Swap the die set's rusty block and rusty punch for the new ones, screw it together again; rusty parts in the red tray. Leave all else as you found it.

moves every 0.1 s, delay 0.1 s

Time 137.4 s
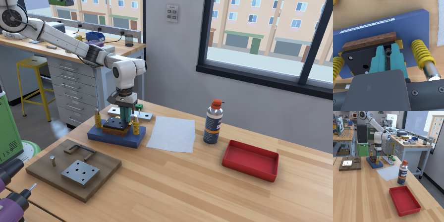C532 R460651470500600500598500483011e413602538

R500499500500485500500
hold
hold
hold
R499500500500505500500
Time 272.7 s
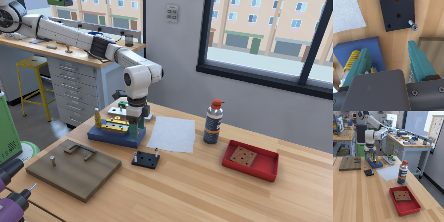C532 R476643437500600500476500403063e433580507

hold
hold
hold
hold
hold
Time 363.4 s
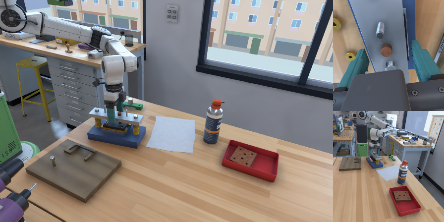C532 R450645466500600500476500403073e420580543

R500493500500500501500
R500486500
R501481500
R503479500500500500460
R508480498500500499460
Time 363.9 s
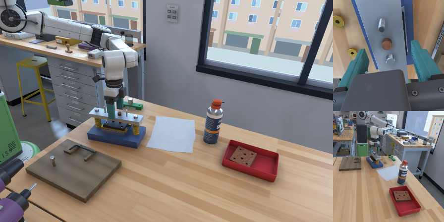C532 R451639467499600500476500403073e421578543

R512484497500500499460
R508492498
R503497500
hold
hold
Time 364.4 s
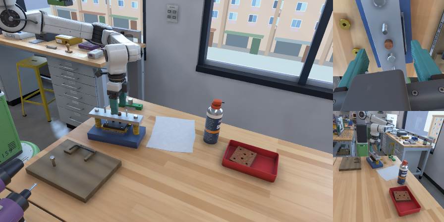C532 R454633466500600500476500403069e423575542

R500500500500500500467
hold
hold
hold
hold
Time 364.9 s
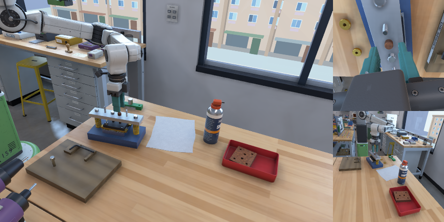C532 R454634466500600500476500403032e423575542

R500508500
R499515500
R499518500e499506498
R500515500
R500509500
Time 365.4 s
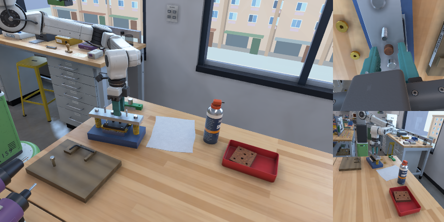C532 R454639466500600500476500403032e422577542

hold
hold
R500499499500500500477
hold
R500500500
hold
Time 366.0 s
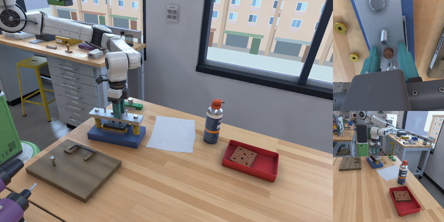C532 R454641465500600500476500403032e422578541

hold
hold
hold
hold
hold
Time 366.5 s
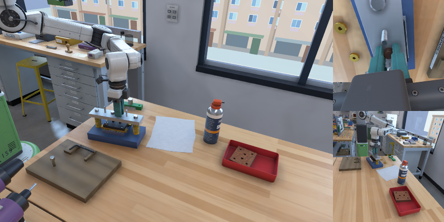C532 R454641466500600500476500403015e422578542

hold
R500488500
R500475500
R500467500
R499466500
R500464500e505479501
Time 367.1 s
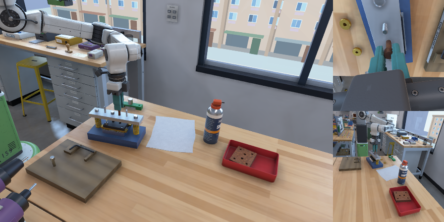C532 R454631466500600500477500403015e423574542

R501464499e506478499
R506466497500499499500e507479496
R514469493500498498500
R530473486499496497500
R545479478499494495500
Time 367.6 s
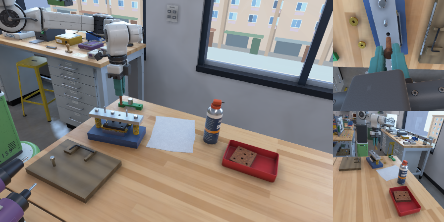C532 R458613463502600500478500402015e426564541

R554483474499492493500e518484465
R557484473499492492500e518482460
R558485473499492492500e516482458
R558485472500492492500
R558485473500492492500
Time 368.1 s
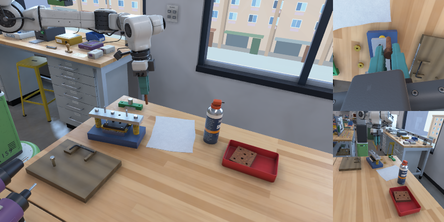C532 R486605449513599499492500400015e435556522

R557485473500492492500
R552486476500493492500
R547487479500494493500
R541489482500495494500
R533492485501496495500
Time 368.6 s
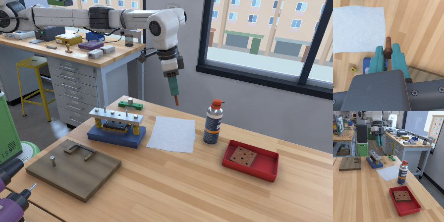C532 R513597436523597501504500400015e438549494

R522495490501497496500
hold
R503499501
hold
R500500500
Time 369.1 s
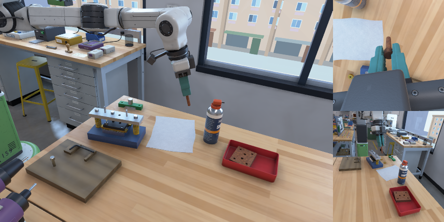C532 R520595433528596502508500400015e436545478

hold
hold
hold
B502500500
B505501500
B509502500
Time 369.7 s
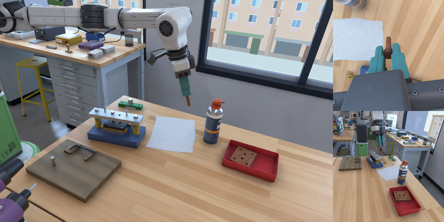C532 R520595432528596502508500400015e436545477

B514503500
B518504500
B521504500
B523505500
B526505500
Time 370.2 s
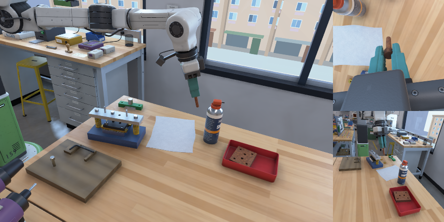C532 R529596431527596502508500400015e444545476

B529506500
B532507500
B533507500
B534507500
B534507500
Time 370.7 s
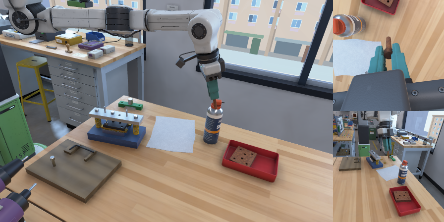C532 R545596428527596502508500400015e461545473

B535507500
B534507500
B533507500
B532506500
B531506500
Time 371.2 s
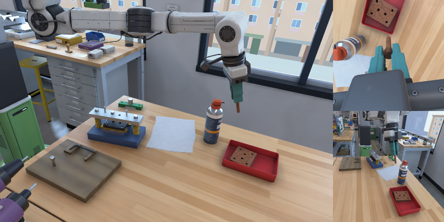C532 R564596424527596502508500400015e480545469

B528506500
B525505500
B522504500
B519504500
B516503500
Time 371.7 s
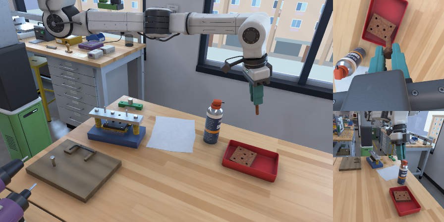C532 R579596421527596502508500400015e494545466

B512502500
B507502500
hold
hold
hold
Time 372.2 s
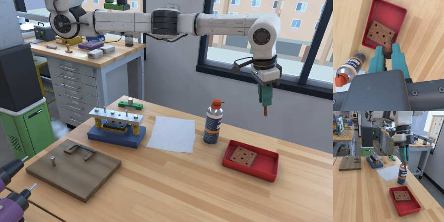C532 R585596420527596502508500400015e500545465

hold
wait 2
R500500500
R500504500e499504500
R499509500e501511501
R500515500e500517500
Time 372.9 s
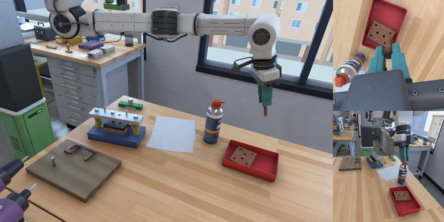C532 R585596420527596502508500400015e500545465

R500520500e500519500
R500524500e500521500
R500521500e500521501
R499516500e500517501
R499517500e500518501
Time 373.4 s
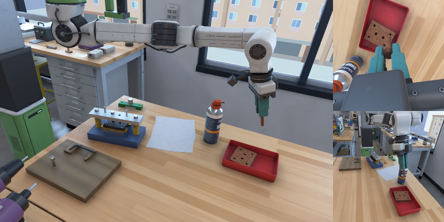C532 R585607420527596502508500400015e500556465

R500520501e500521500
R500522500e500522500
R500520500e500520499
R500520500e500521500
R500517500e500519500
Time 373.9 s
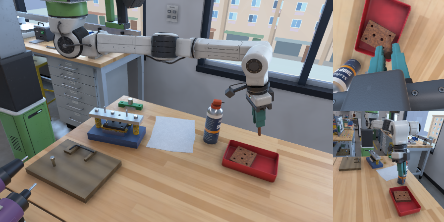C532 R584618420527596502508500400015e500566465

R499517500e500517501
R499518500e500519500
R500520500e500522499
R500522500e500522500
R500520500e500520500
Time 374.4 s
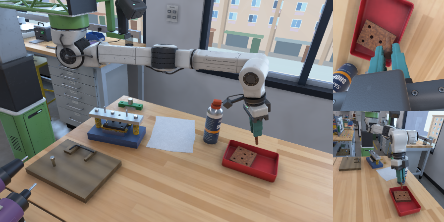C532 R584628420527596502508500400015e500577465

R500516500e500517500
R499514500e500515500
R499518500e500518501
R500520501e500520500
R500517500e500520499
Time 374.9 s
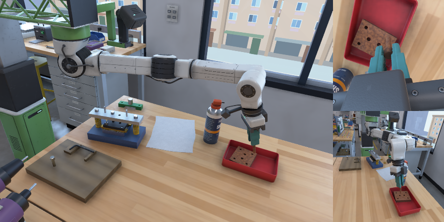C532 R584637420528596502508500400015e500586465

R500511500e500515499
R499505500e500507500
Re501502500
R500500500
hold
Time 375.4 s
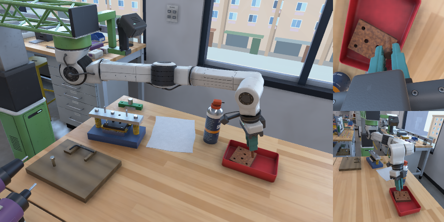C532 R584643420528596502508500400015e500592465

hold
hold
R508506501500500495500
R517513501501500490500
R523517502502500486500
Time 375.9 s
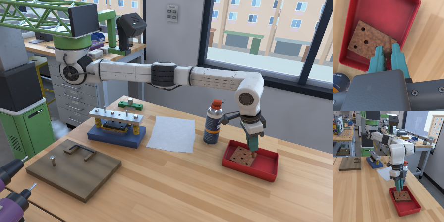C532 R586644420530595502508500400015e500593465

R525516501501500485500
R525516502501500485500
R524516502501500486500
R522514501501500487500
R518512501501500489500
